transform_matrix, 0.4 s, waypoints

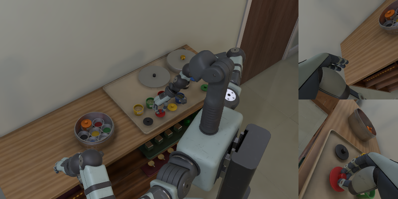R 383 -242 35, 0 0 -100, 71 70 0, 8, tips 13 29 104, 19 51 105, 5 49 105, -9 34 53. L 421 349 241, -1 0 -100, -100 6 1, 81, tips 13 10 103, 18 -89 104, 3 -89 105, -11 -90 102. Base. Camera -144 723 1310, 36 -58 -73, -85 -53 0
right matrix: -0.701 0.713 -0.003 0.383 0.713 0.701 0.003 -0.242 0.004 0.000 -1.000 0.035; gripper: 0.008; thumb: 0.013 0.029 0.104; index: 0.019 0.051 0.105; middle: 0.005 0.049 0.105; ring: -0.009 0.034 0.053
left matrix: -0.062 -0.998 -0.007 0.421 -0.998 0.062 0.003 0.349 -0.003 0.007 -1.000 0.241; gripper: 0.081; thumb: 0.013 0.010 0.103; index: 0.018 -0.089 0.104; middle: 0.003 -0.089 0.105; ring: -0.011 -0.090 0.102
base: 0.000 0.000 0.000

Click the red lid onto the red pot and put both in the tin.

right matrix: -0.577 0.817 -0.001 0.392 0.817 0.577 0.001 -0.259 0.001 0.000 -1.000 0.093; gripper: 0.000; thumb: 0.013 0.036 0.102; index: 0.019 0.048 0.104; middle: 0.005 0.045 0.103; ring: -0.009 0.034 0.051
left matrix: -0.062 -0.998 -0.007 0.421 -0.998 0.062 0.003 0.349 -0.002 0.007 -1.000 0.241
